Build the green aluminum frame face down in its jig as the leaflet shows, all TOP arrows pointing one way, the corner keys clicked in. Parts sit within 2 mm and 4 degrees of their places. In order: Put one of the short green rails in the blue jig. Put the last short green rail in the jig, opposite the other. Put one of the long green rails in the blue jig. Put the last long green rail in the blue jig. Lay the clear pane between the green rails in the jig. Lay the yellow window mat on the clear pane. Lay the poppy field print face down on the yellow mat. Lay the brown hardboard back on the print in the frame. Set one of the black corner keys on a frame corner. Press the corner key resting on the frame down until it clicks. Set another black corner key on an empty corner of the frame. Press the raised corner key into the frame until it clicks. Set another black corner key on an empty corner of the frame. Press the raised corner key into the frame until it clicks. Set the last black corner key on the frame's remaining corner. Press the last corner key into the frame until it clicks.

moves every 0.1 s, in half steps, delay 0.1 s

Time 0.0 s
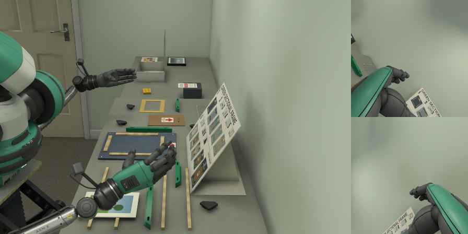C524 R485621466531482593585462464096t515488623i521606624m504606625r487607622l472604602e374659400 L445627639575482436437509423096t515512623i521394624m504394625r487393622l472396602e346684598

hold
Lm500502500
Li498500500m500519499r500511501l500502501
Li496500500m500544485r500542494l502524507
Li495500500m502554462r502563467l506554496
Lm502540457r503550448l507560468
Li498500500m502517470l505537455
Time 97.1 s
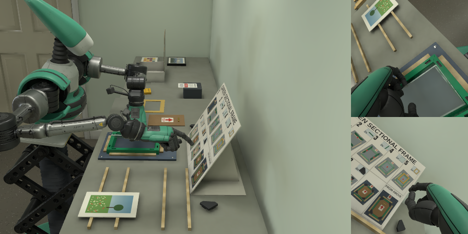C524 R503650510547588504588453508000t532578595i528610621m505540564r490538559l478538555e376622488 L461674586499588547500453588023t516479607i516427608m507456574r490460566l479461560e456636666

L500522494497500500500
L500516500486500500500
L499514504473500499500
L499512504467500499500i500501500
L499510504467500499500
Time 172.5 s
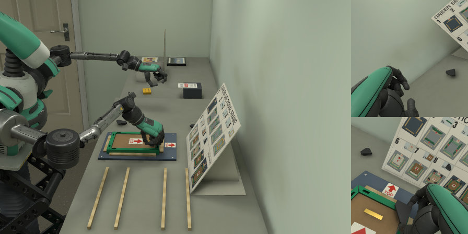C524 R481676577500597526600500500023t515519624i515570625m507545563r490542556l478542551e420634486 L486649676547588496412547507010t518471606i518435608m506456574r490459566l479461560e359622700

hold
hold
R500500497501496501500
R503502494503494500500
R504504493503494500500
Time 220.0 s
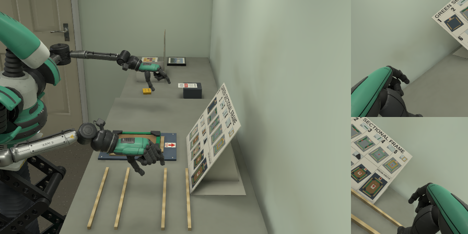C524 R485650490546588504588453509035t515512625i515581625m507544574r490540566l479539560e366624444 L486649677547588496412547507049t515497624i515409626m506456574r490460566l479461559e359620700

hold
hold
hold
hold
hold
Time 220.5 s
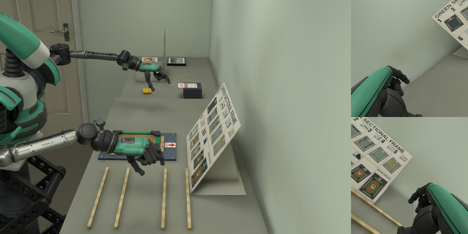C524 R485650490546588504588453509035t515512625i515581625m507544574r490540566l479539560e366624444 L486649677547588496412547507049t515497624i515409626m506456574r490460566l479461559e359620700

done
